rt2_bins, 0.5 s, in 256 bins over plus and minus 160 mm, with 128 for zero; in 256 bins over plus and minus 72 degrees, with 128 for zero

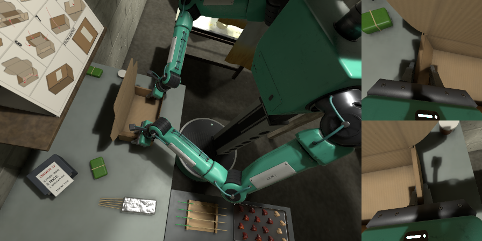R 547 -193 28, 47 -14 -87, -28 -96 0, 9. L 632 63 47, 48 -14 -87, -28 -96 0, 40. Base. Camera 635 343 876, -26 -38 -88, -96 15 23

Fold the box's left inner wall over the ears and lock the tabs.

0 128 128 128 128 128 128 255 129 131 122 128 128 128 207 128 128 128
